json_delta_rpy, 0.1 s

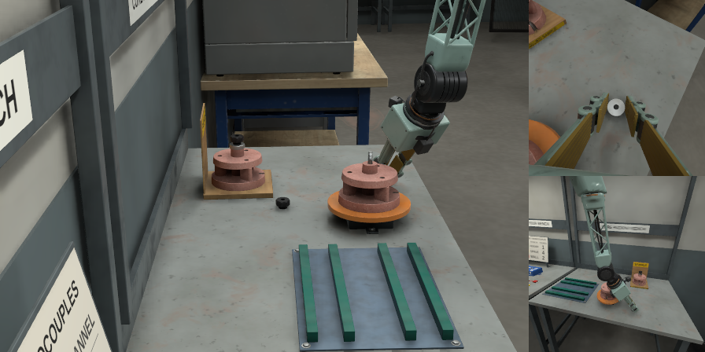R 657 -628 27, 27 -50 -82, -88 -48 1, 36. Base. Camera 943 1118 683, 0 -94 -35, -100 0 -2

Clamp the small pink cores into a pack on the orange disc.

{"arm": {"position": {"x": 0.6, "y": 2.1, "z": 5.8}, "grip": 0.15}}
